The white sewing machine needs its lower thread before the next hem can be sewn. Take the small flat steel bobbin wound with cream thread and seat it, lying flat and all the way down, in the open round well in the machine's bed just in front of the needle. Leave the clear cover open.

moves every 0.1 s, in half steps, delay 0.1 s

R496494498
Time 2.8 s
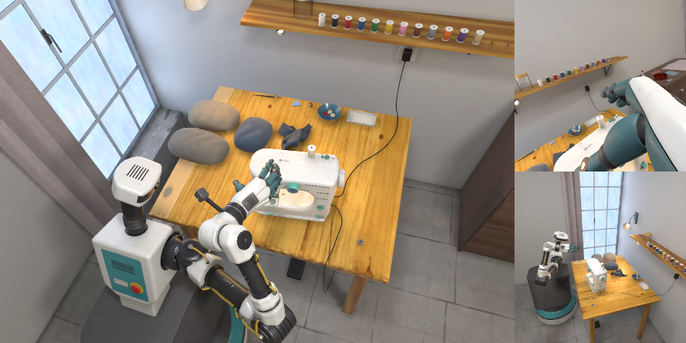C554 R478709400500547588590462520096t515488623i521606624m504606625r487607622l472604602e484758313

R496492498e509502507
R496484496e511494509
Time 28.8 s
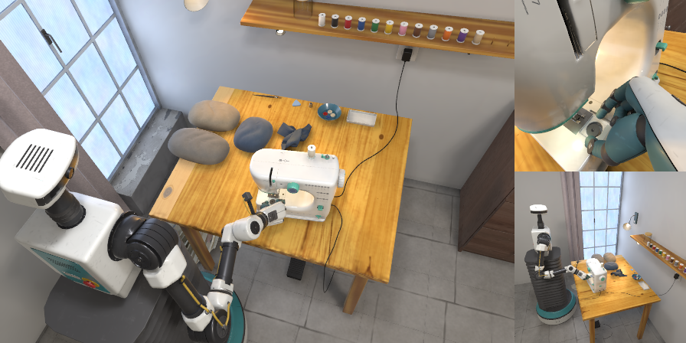C554 R486800427491568573599500513009t516530623i516564624m507543571r490540564l479540558e438773312

R481468428500512500500t499493502i499506502m500500502r500500502l500500502
R482460432500512500500r500500502l500500502
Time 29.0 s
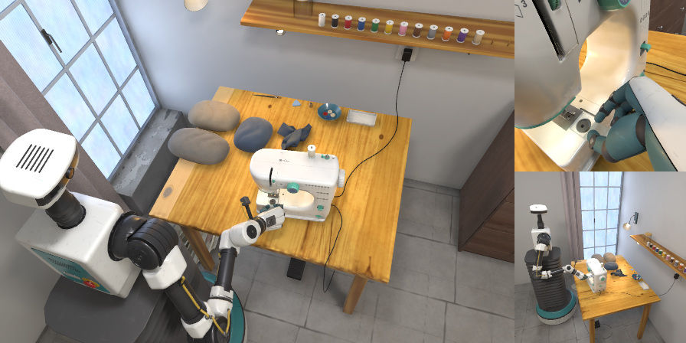C554 R485798420493568573600500509002t516535622i516560623m507544570r490540562l479540557e440767304

R483462440500512500500
R485468453500510500500m499500502r500500502l500500501
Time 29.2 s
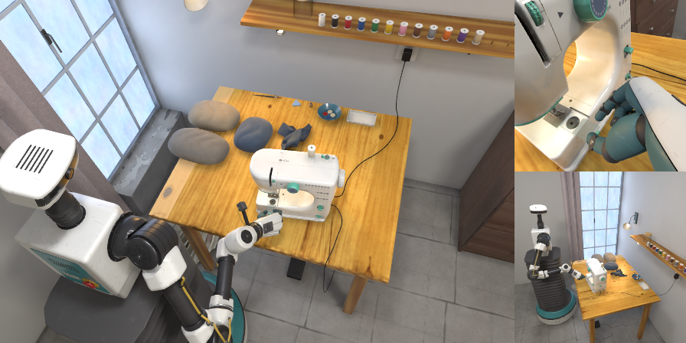C554 R484795415496568573600500506012t515528624i515566625m507543572r490540564l479540558e442764300

R488476467t500499500m499500502
R494484481500504500500
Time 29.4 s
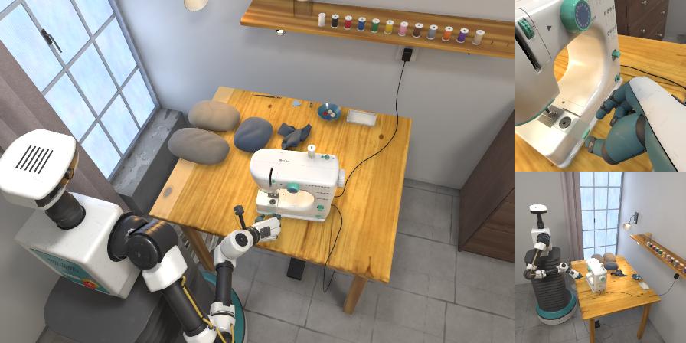C554 R483792410498568573600500503015t515526625i515568625m507543573r490540565l479540559e445758295

R497492492m500500501
hold
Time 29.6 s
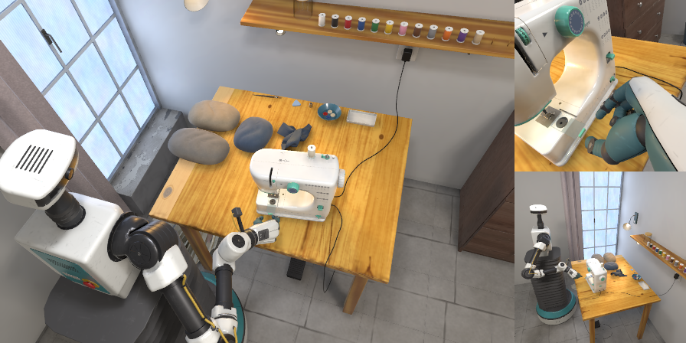C554 R482790407499568573600500501016t515525625i515568625m506543574r490540566l479539559e449753292

hold
hold
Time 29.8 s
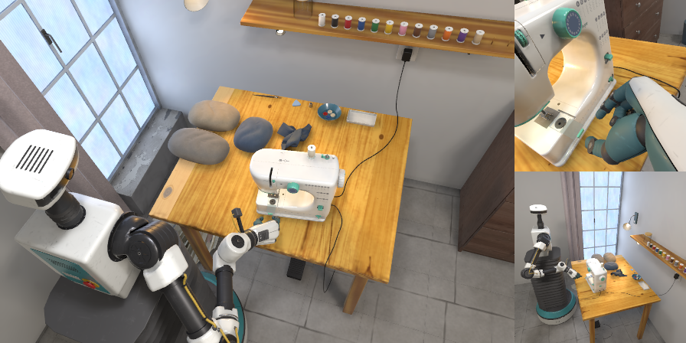C554 R482790407499568573600500501016t515525625i515568625m506543574r490540566l479540559e450753292

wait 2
R497500506
hold
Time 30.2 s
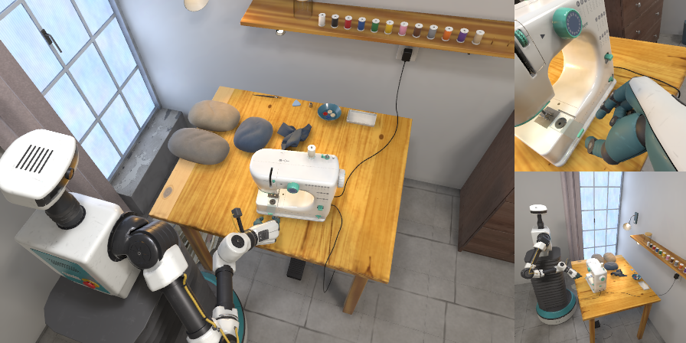C554 R482790407499568573600500501016t515525625i515568625m506543574r490540566l479540559e449753292

hold
hold
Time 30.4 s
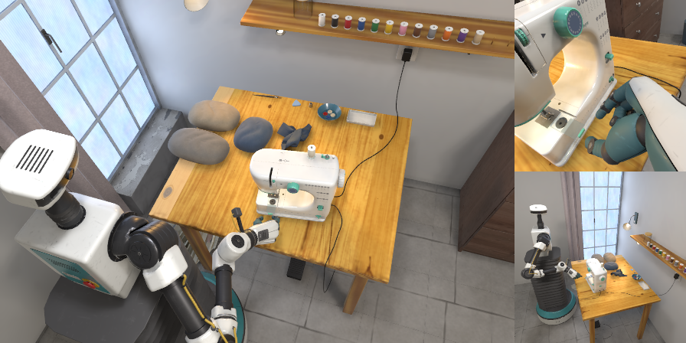C554 R482790407499568573600500501016t515525625i515568625m506543574r490540566l479540559e448754293

Rt500497500i500503500
Rt500485500i500515500
Rt500481500i500519500
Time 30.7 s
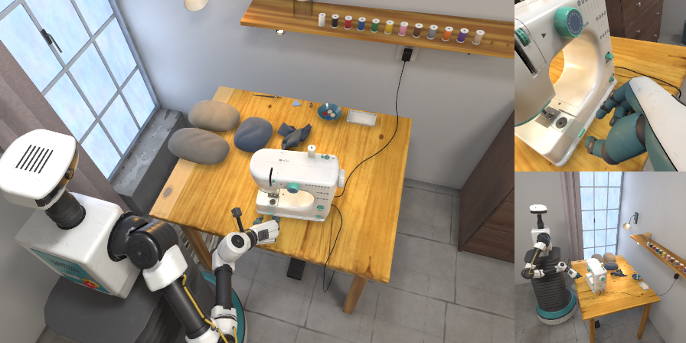C554 R482790407499568573600500501018t515524625i515570626m506543574r490540566l479540559e448754293

R498498502
hold
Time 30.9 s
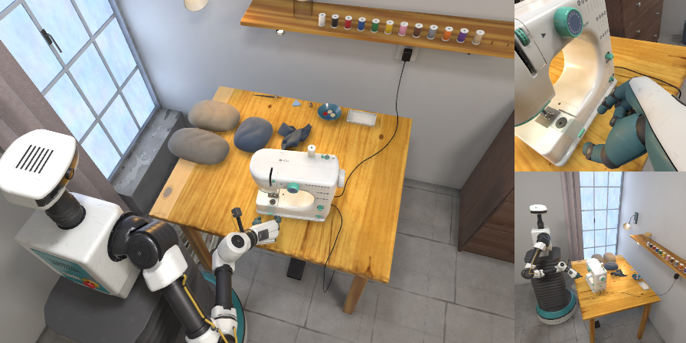C554 R482790407499568573600500501038t515511625i515584626m506543574r490540566l479540559e448754293

hold
hold
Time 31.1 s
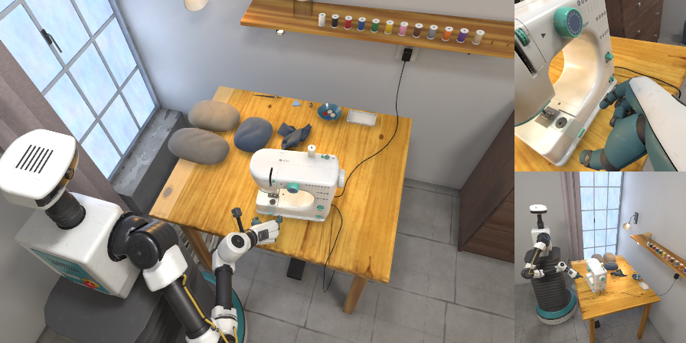C554 R482790407499568573600500501044t515506625i515588626m506543574r490540566l479540559e448754292

hold
hold
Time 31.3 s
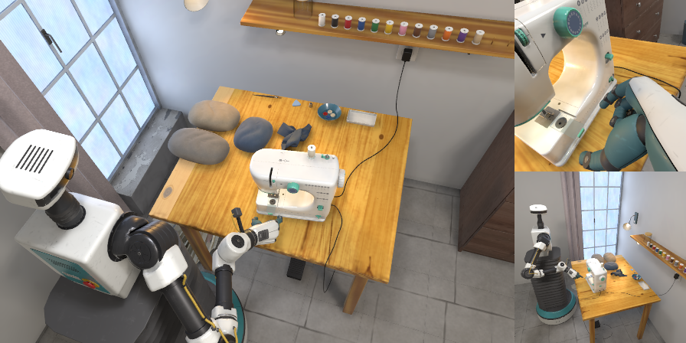C554 R482790407499568573600500501045t515506625i515588626m506543574r490540566l479540559e448754292

hold
hold
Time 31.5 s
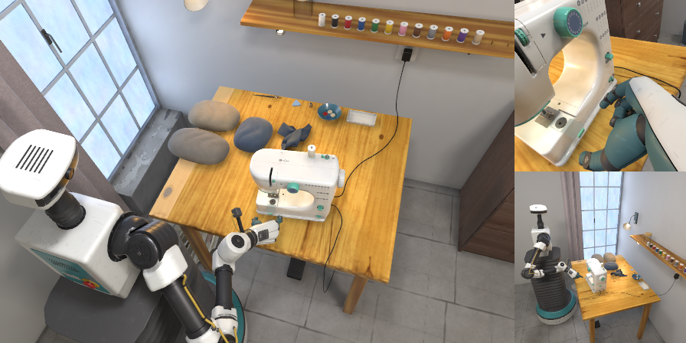C554 R482790407499568573600500501045t515506625i515588626m506543574r490540566l479540559e448754292

hold
hold
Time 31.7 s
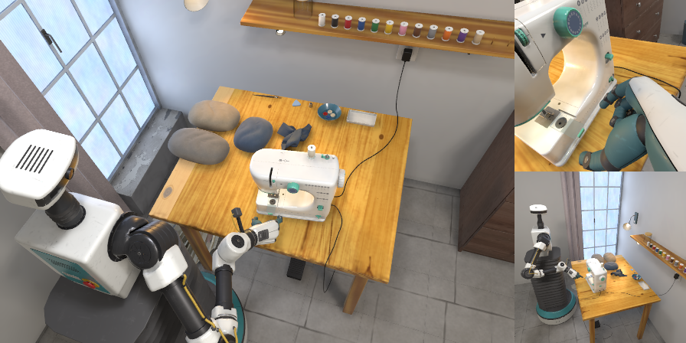C554 R482790407499568573600500501045t515506625i515588626m506543574r490540566l479540559e448754292

hold
hold
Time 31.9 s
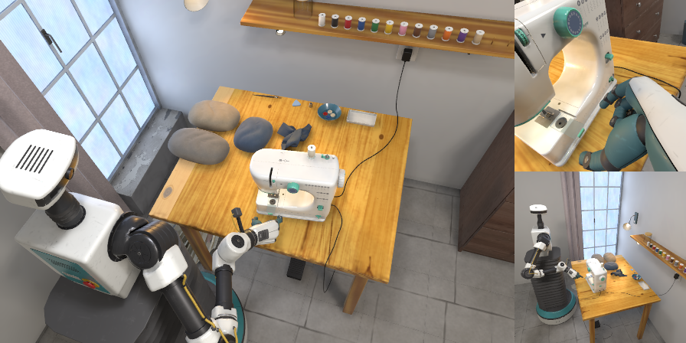C554 R482790407499568573600500501045t515506625i515588626m506543574r490540566l479540559e448754292

done
